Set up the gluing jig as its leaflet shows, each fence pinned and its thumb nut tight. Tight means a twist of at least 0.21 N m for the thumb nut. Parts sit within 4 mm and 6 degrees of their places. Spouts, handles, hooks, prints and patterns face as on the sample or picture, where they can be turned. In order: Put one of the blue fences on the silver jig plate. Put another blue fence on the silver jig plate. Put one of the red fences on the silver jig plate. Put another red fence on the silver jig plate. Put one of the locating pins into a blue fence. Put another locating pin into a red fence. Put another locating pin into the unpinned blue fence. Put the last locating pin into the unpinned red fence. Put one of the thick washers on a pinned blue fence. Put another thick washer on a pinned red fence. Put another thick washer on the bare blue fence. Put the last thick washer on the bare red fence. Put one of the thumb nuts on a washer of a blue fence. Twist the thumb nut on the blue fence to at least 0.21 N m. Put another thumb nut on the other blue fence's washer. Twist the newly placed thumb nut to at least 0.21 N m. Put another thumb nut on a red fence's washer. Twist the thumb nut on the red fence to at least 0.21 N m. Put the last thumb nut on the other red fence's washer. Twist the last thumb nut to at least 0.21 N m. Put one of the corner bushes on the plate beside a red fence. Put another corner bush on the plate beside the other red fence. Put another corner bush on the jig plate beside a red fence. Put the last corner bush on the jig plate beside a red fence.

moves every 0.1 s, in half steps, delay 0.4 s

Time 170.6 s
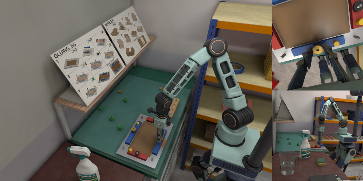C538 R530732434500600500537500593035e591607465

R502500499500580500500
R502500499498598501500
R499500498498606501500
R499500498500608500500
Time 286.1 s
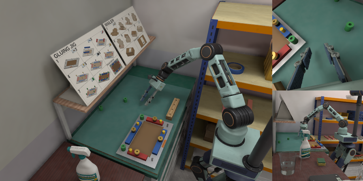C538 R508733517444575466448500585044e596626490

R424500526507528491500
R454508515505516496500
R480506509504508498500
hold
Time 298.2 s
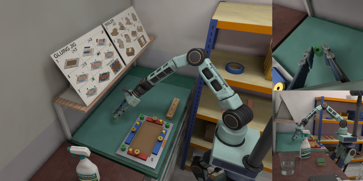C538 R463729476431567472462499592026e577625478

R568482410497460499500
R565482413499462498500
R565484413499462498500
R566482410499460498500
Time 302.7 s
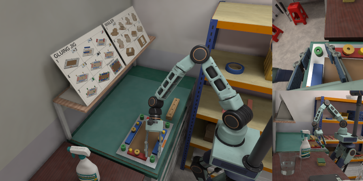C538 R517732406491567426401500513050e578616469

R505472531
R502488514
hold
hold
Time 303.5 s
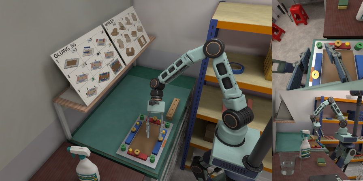C538 R519714422491567426401500513049e590607464

hold
hold
hold
hold
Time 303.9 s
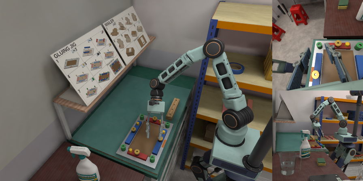C538 R519714422491567426401500513050e590607464

hold
hold
hold
hold
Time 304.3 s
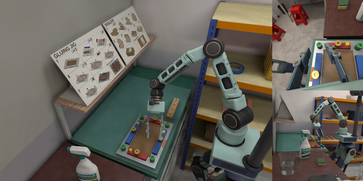C538 R519714422491567426401500513049e590607464

done
